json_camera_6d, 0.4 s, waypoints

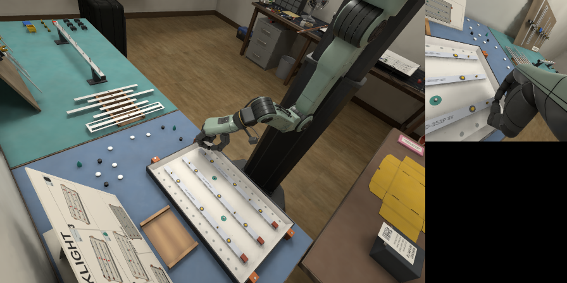R -18 26 857, -28 66 70, -95 -28 -12, 1, tips 22 40 129, 24 69 131, 8 53 84, -13 50 75. Base. Camera 1469, 23 -67 -70
{"arm": {"position": [-0.018, 0.026, 0.857], "rotation": [-0.120, 0.695, -0.708, -0.952, -0.284, -0.117], "gripper": 0.001, "thumb": [0.022, 0.040, 0.129], "index": [0.024, 0.069, 0.131], "middle": [0.008, 0.053, 0.084], "ring": [-0.013, 0.050, 0.075]}, "base": [0.000, 0.000, 0.000]}

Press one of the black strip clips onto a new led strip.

{"arm": {"position": [-0.030, 0.045, 0.866], "rotation": [-0.119, 0.696, -0.709, -0.952, -0.283, -0.117], "gripper": 0.000, "thumb": [0.022, 0.043, 0.127], "index": [0.024, 0.066, 0.130], "middle": [0.008, 0.053, 0.082], "ring": [-0.013, 0.050, 0.073]}, "base": [0.000, 0.000, 0.000]}
